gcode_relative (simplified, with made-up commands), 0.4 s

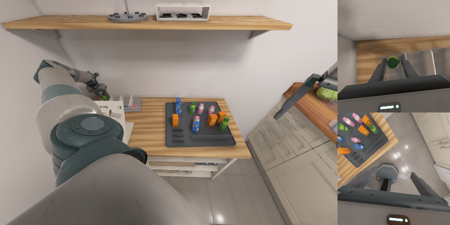R 516 -86 456, 0 0 -100, 0 -100 0, 128. L 264 1006 77, 22 26 -94, 76 -65 0, 52. Base. Head 45 47. Camera 111 60 716, 48 48 -73, 71 -71 0

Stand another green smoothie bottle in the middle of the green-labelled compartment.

T2 G91 G1 X12.8 Y-18.3 Z70.3 A-0.2 B0.2 C0.0 S51.9
